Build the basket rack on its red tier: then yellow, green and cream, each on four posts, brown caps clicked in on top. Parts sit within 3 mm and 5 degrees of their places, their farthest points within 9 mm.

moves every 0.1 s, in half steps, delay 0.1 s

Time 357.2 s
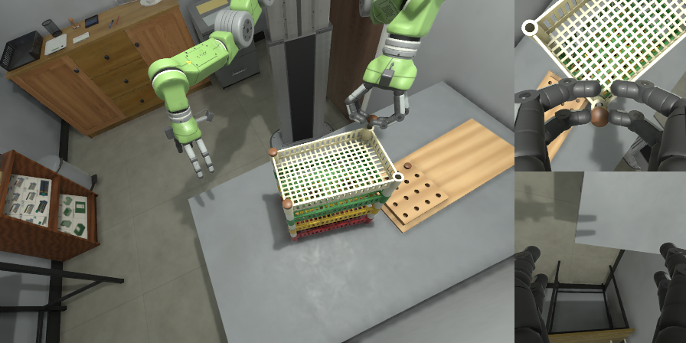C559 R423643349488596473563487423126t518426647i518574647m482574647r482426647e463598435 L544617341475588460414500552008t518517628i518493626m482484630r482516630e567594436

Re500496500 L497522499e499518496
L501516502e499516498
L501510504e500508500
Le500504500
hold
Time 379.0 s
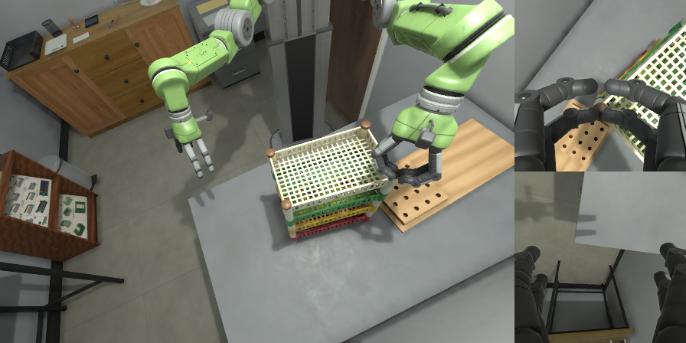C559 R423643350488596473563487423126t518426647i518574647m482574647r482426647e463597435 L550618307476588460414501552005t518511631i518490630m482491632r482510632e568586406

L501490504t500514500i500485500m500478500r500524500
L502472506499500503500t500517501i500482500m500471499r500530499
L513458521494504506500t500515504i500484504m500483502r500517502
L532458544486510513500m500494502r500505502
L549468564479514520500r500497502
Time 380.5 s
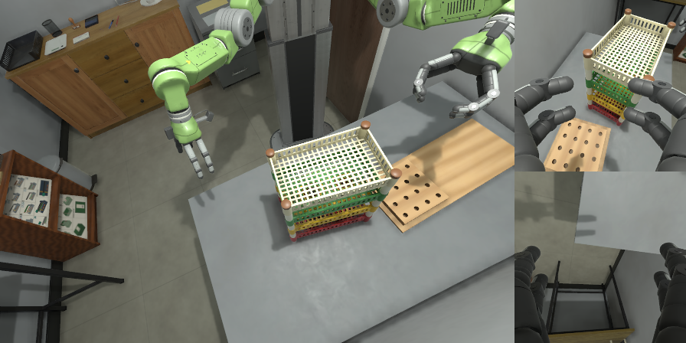C559 R423643349488596473563487423126t518426647i518574647m482574647r482426647e463597435 L576605343433548443434497575054t518535635i518465634m482465634r482535634e585606441

L542496555481514519500
L531498542486512515500
L523498530491508510500
L515498518494506506500
L506500511
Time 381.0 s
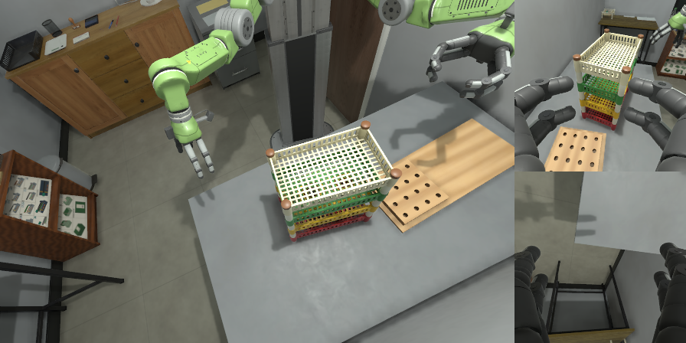C559 R423643349488596473563487423126t518426647i518574647m482574647r482426647e463597435 L585604355422530445442500582054t518535635i518465634m482465634r482535634e588608447

hold
hold
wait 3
L498500501
hold
hold
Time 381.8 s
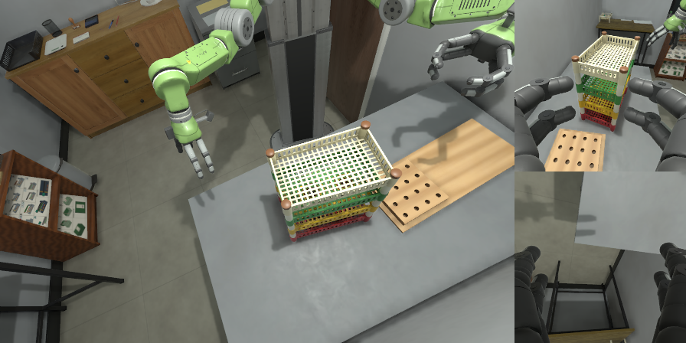C559 R423643349488596473563487423126t518426647i518574647m482574647r482426647e463597435 L586604356420527446444500583054t518535635i518465634m482465634r482535634e588608447

hold
hold
hold
hold
hold
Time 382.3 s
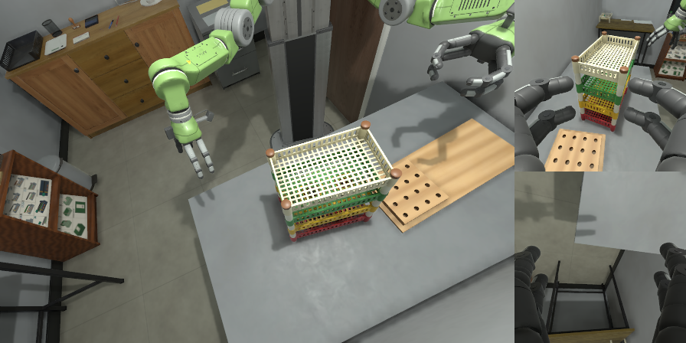C559 R423643349488596473563487423126t518426647i518574647m482574647r482426647e463597435 L586604356420527446444500583054t518535635i518465634m482465634r482535634e588608447

hold
hold
hold
hold
hold
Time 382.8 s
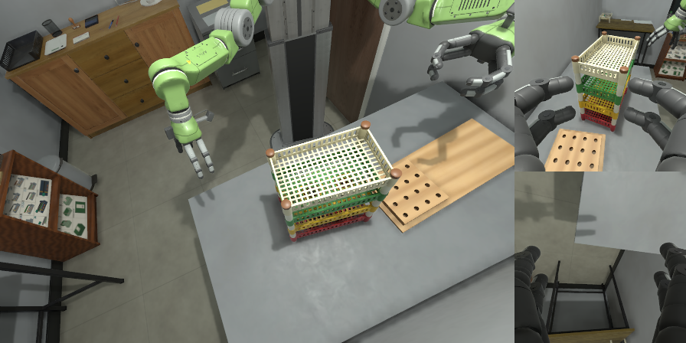C559 R423643349488596473563487423126t518426647i518574647m482574647r482426647e463597435 L586604356420527446444500583054t518535635i518465634m482465634r482535634e588608447

done
